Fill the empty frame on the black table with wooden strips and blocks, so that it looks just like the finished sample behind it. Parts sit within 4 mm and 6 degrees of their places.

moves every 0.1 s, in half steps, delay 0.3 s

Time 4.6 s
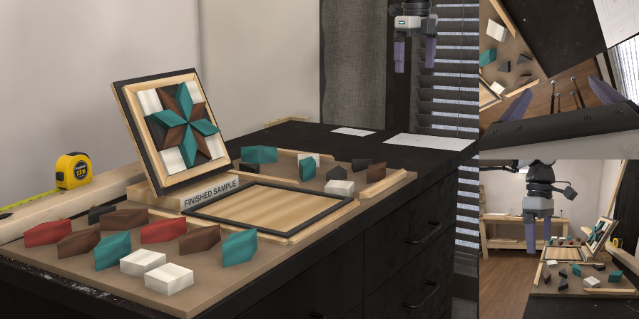C515 R606552656499600500577500564110e692516649

hold
B500501501
B501505503
B502511505
B503516507
B504521510
B505525512
B505530514
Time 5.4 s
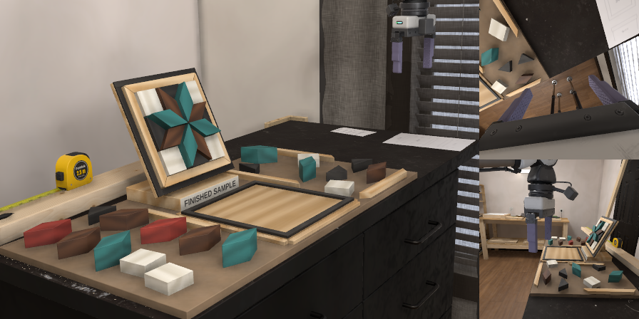C515 R602552654499600500576500565110e687516647

B505533516
B506536518
B507539519
B507541520
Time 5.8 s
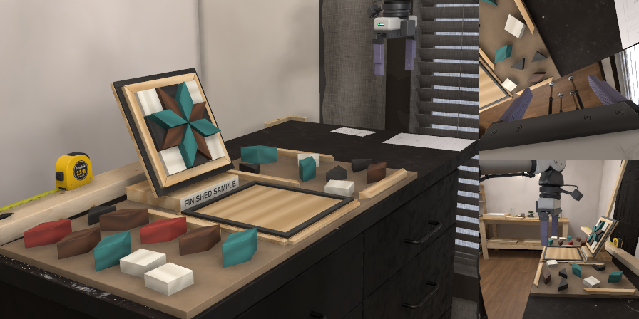C515 R587552644499600500573500568110e671516640

B507542521
B507542521
B507543521
B507542520
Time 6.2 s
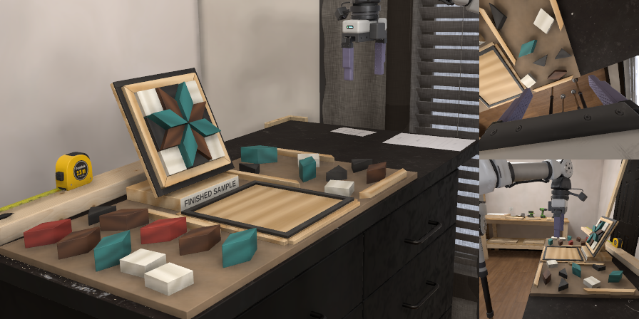C515 R562552625499600500569500573110e649516628

B507541520
B507538519
B506536518
B506533516
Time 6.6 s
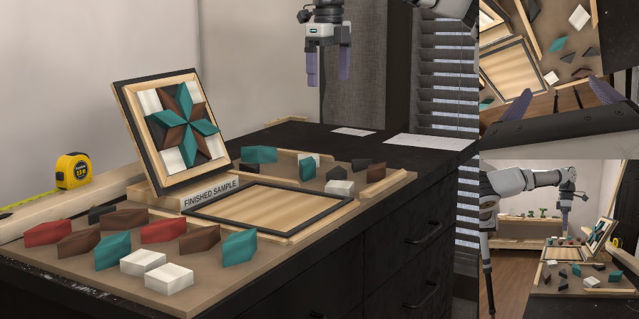C515 R542552609500600500565500576110e626516615

B505529514
B504525512
B504521510
B503516508
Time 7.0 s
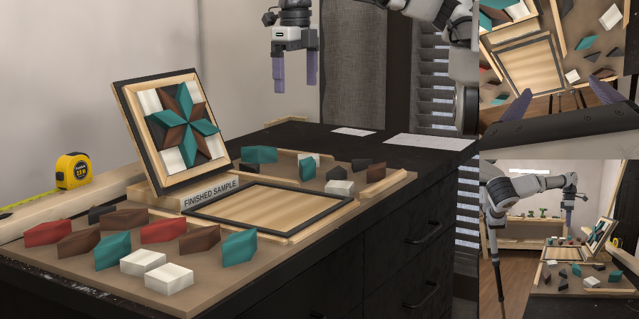C515 R525552592500600500561500580110e609516604

B502510505
B501505502
hold
hold
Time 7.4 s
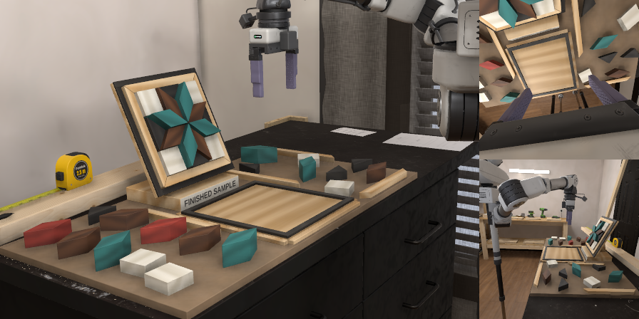C515 R515552583500600500558500581110e601516598

hold
hold
R498514516500500500460
R497532533500500500460
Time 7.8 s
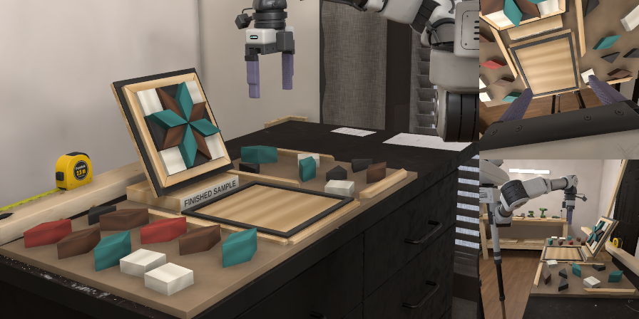C515 R515552582499600500558500581110e601516597

R494556551500500500460
R492572563
R493580568500500500460
R493582568500500500460
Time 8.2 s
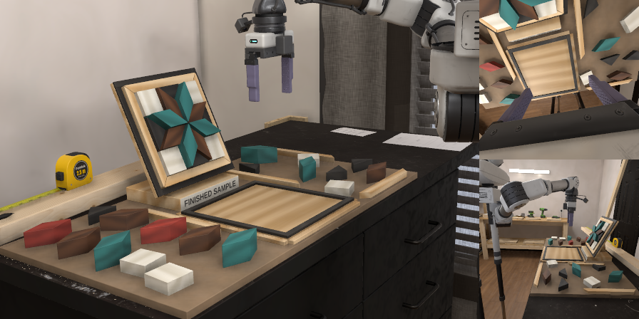C515 R514557587499600500558500581109e601521599

R494582566502500501460
R492582565502500501472
R492582563
R493580561
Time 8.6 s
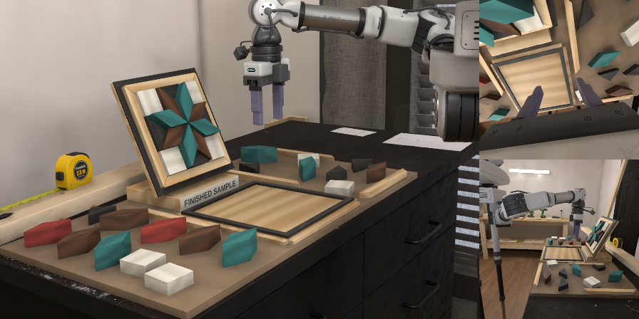C515 R513574602500600499558501581051e602531602

R495566549
R497548533501502498500
R498526516
R500508506502500501500
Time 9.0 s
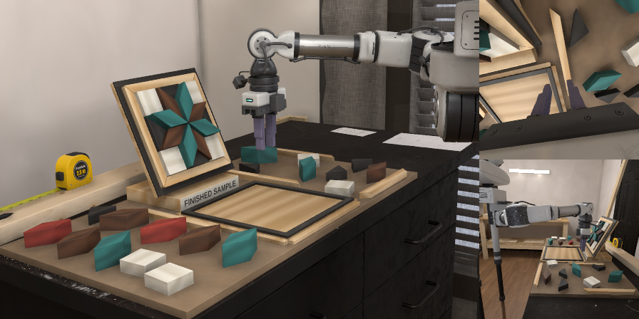C515 R511592615500600500558500581030e600540604

hold
hold
hold
hold
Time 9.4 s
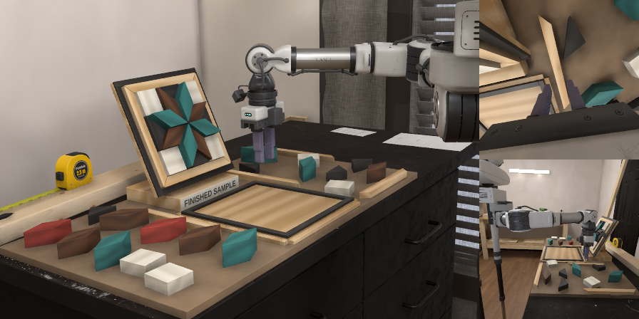C515 R511597619500600500559500581030e600542604

R500500500500500500495
hold
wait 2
R500518500
R499552502
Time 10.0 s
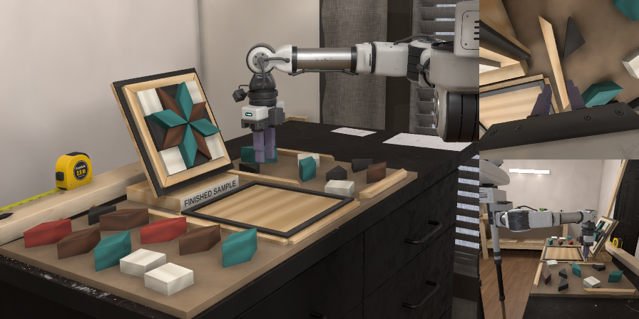C515 R511597619500600500559500581025e600542604

R499564502
R500546500
R501522498
R500508500
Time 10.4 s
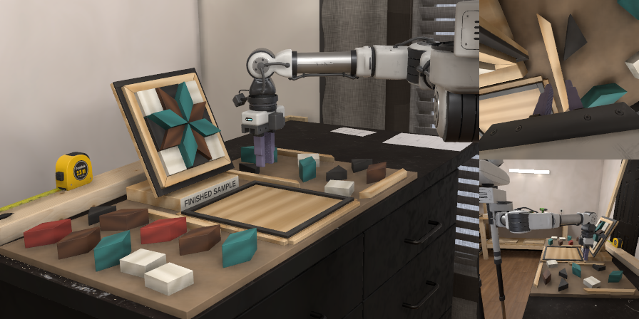C515 R511604619500600500559500581025e599546604

hold
hold
hold
R500498500500500500488
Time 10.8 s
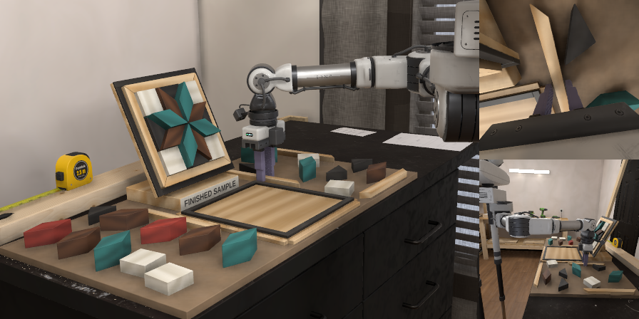C515 R511608619500600500559500581025e600547605

hold
hold
hold
hold
R500500500500500500492
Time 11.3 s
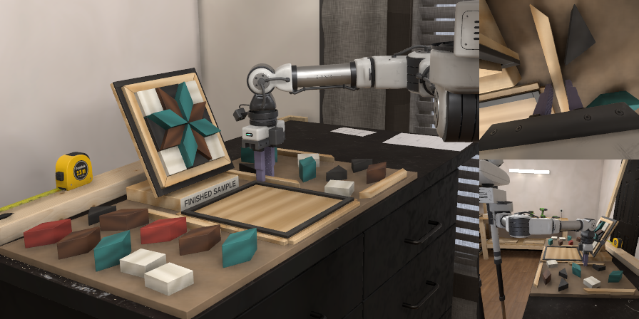C515 R511608619500600500559500581018e600547605

R506490496
R518472485
R535454468
R550442448
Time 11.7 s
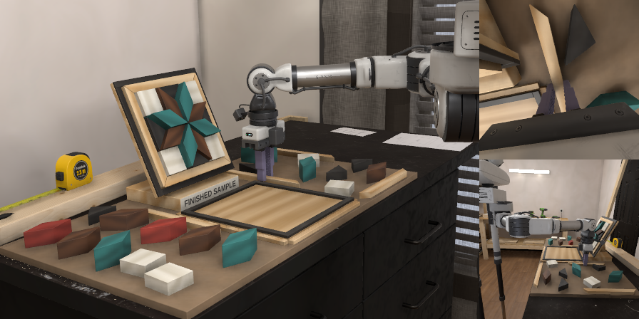C515 R511607618500600500559500581018e600547604

R555440430
R549444416
R538454405498500499500
R528466397
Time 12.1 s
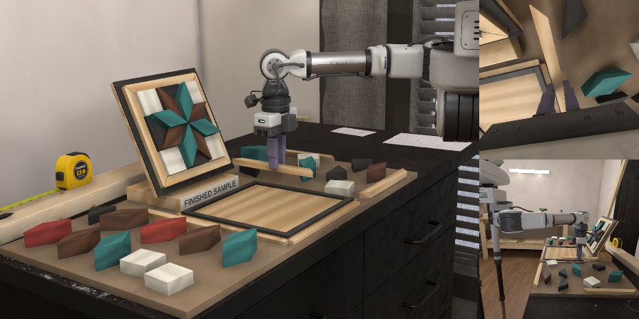C515 R521596608500600501559499581018e610540603

R513478392
R497490389
R480502389
R466512394
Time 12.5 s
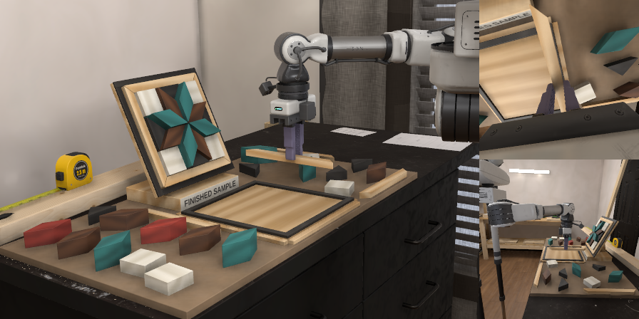C515 R527588586500600501559499581018e615535601

R453520400
R442526407
R432532418
R424536428
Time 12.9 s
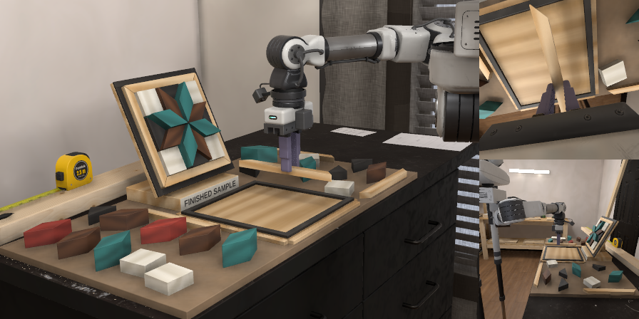C515 R520590564500600501559499581018e600533603

R428536440
R441532458499502502500
R462524476
R484510490
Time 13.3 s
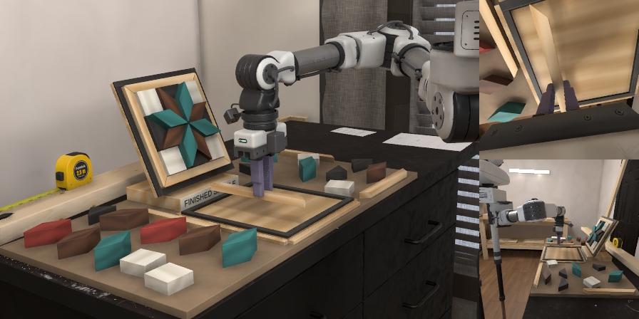C515 R503599547501600500559500581018e576534601

hold
R500498500
hold
R497506501500498500500
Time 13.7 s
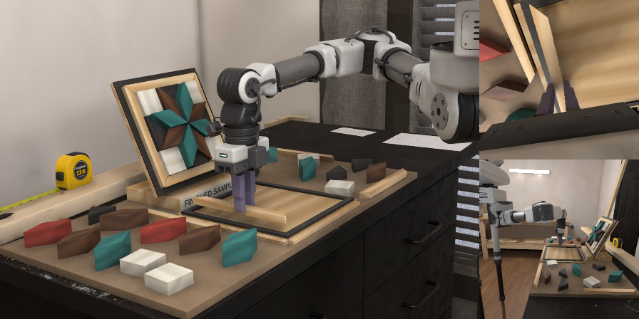C515 R499601544500600500560500580018e570535600

R497518501
R497522501500498500500
R497516501
R498510499
R499506497
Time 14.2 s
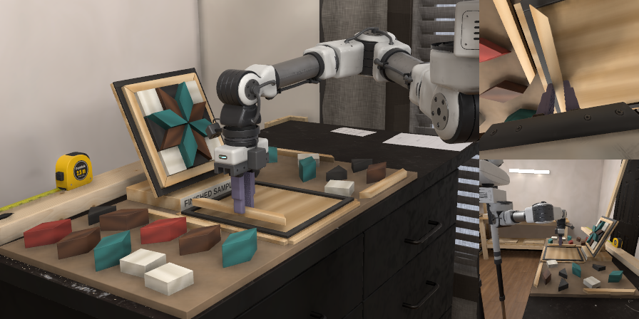C515 R499603545500600500559500581018e569537600

R497504497
R499504497
R501504498
hold
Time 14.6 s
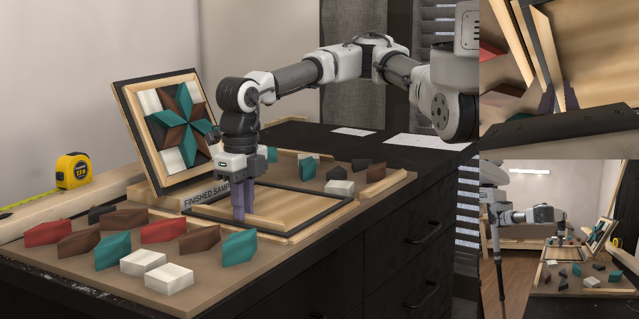C515 R498605544500600500558500581018e568538600

hold
R500500500500500500510
hold
hold
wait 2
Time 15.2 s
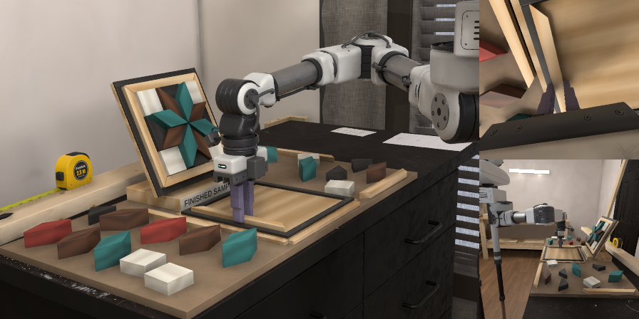C515 R498606544500600500558500581018e568538600

hold
R497498501
R491484501
R478468503
R448468509
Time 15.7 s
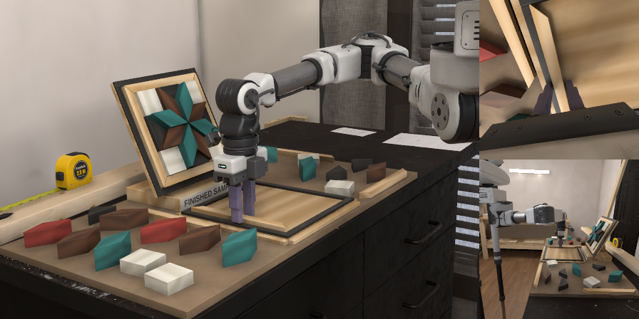C515 R498606544500600500558500581028e568538600

R416474515
R400480517500502500500
R402484518
R423492515
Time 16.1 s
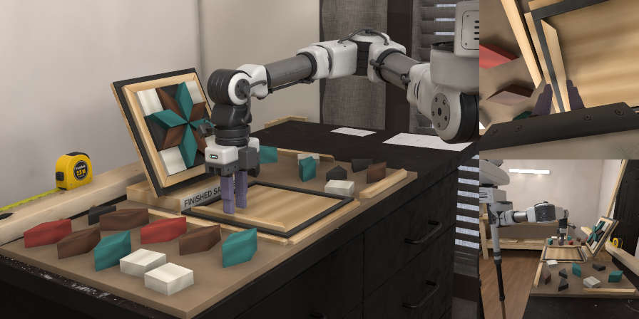C515 R490600546500600500558500581028e561536597

R443500510
R470502506
hold
R499500502
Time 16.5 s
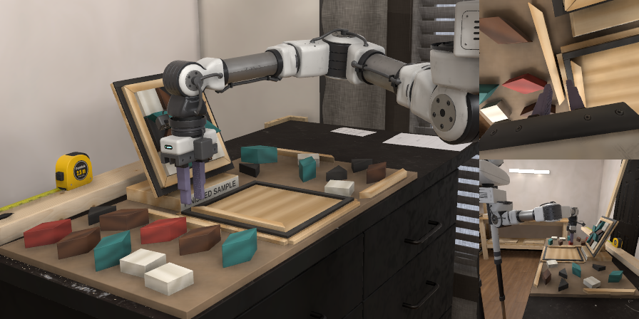C515 R472597549500600499559500581028e549536592

hold
R500506500
R500532500
R502556501
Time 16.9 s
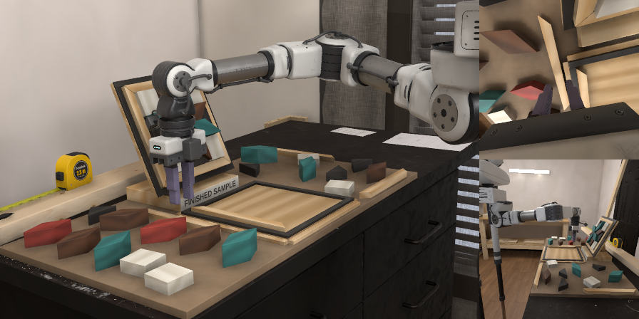C515 R469597550500600499559500581028e549537591

R502552501
R500530500
R501514498
hold
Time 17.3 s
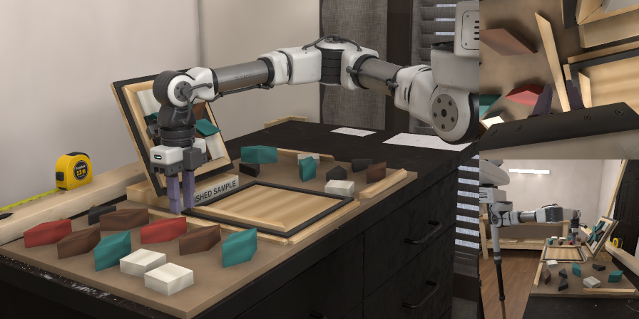C515 R469605550500600500559500581028e548541592

hold
hold
R499500502500500500485
hold
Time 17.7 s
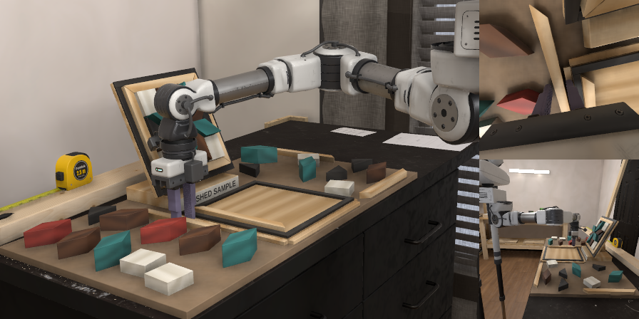C515 R469608549500600500559500581028e548542592

hold
hold
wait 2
R503486497500500500492
R508462494500504500500
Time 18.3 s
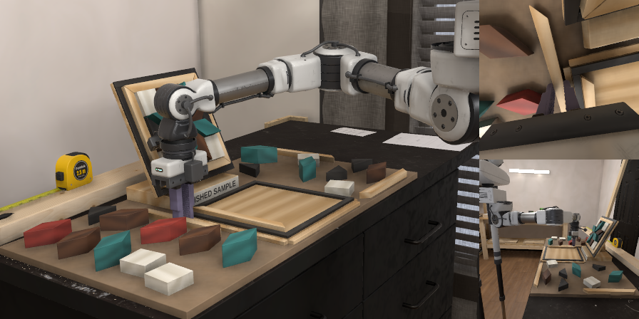C515 R469608550500600500559500581018e548542592

R524442485500512500500
R551432471500524500500
R562432469500534500500
R561442479501538498500
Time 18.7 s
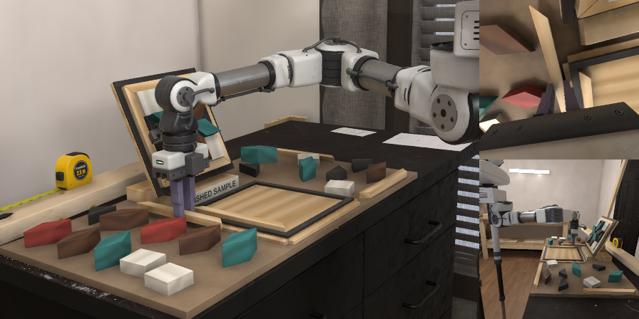C515 R472601548500600500562501578018e550538592

R551456493501540498500
R542468507499540497500
R536478519498538499500
R528488529500538500500
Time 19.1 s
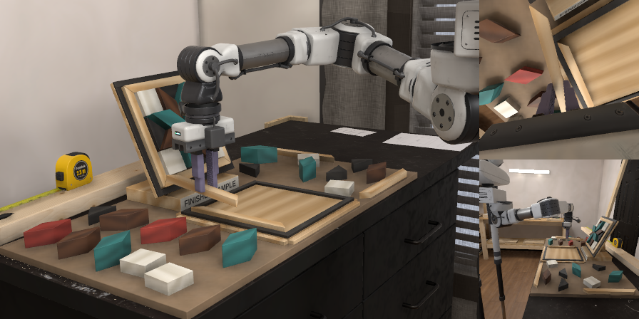C515 R484588543500600501581500558018e558528594

R519496536500538500500
R512504543500538500500
R508512550501540498500
R504518554501540498500
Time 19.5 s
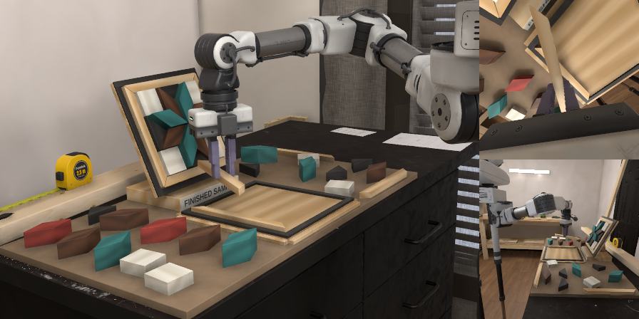C515 R491585549500600500595500533018e567525597

R499522557502538501500
R496526558502538501500
R494528557500538500500
R491528554500538500500
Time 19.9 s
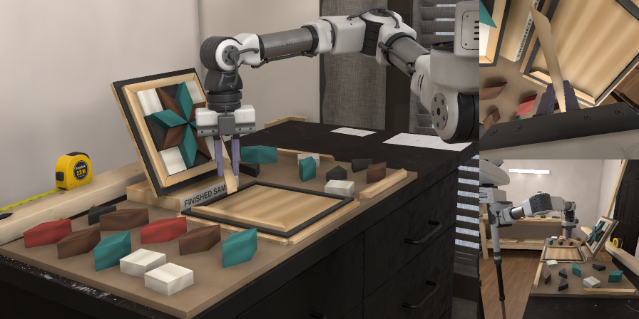C515 R492589561501600500600499504018e573526598

R490528552502538501500
R492526546502538501500
R493524538502538501500
R493520531502538501500
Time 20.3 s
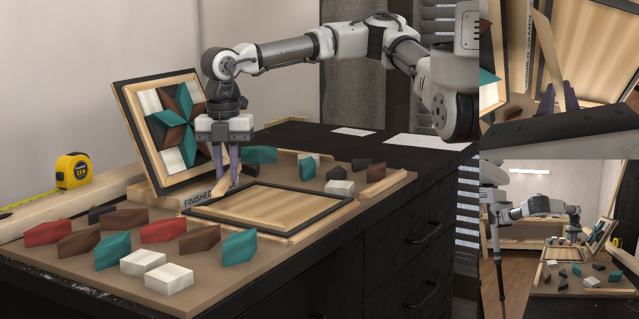C515 R490596574501600500596499471018e575528600

R494516521500534500500
R496510511500528500500
R499506504500520500500
hold
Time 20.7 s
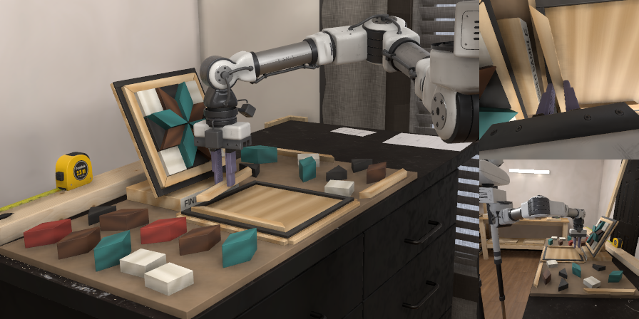C515 R489599580501600500586499449018e575530600

hold
hold
R500512500499500502500
R502524501499500504500
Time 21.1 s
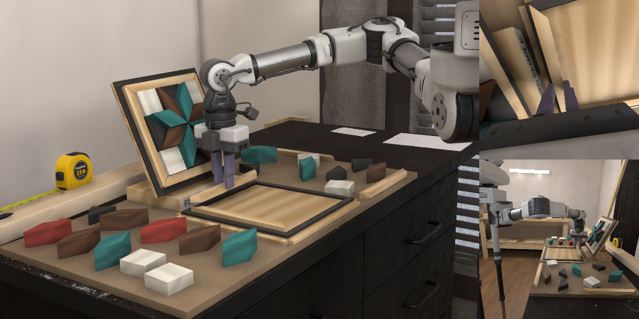C515 R488600580501600500581499441018e575530600

hold
R500500500
R501500498
R503506497
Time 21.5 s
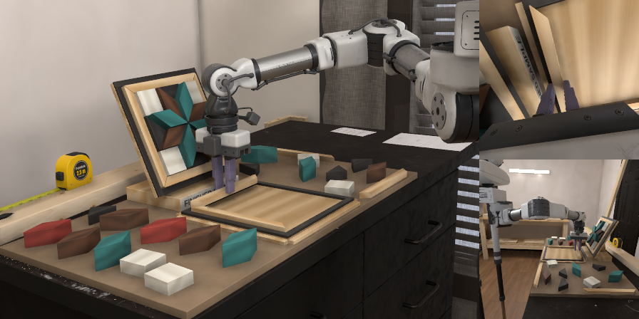C515 R489603580499600499581500441018e576531601

R503510499
R502508501
R499506502
R497506501
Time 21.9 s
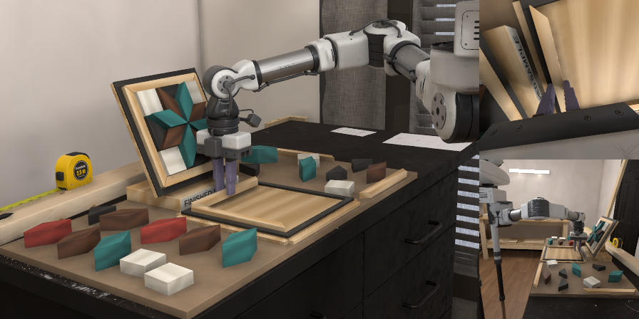C515 R489604580499600499581500441018e576532601

R497506501
hold
R500502500
hold
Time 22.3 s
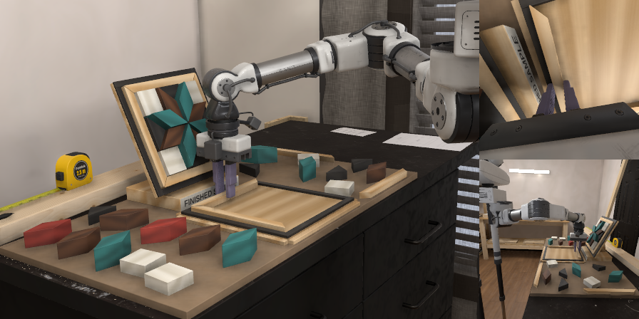C515 R489606580499600499581500441018e575532601

hold
R500500500500500500515
hold
hold
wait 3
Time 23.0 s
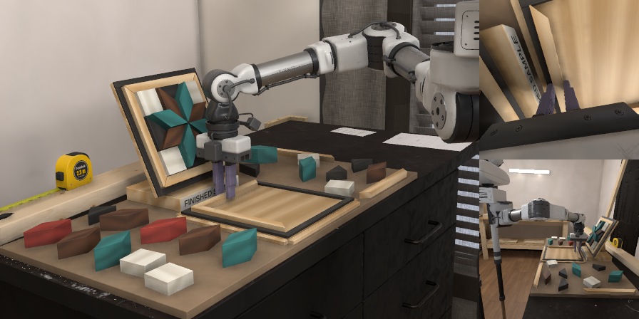C515 R489606580499600500581500441033e575532601

R502498501
R510486501
R523474506
R557474514
R587482523
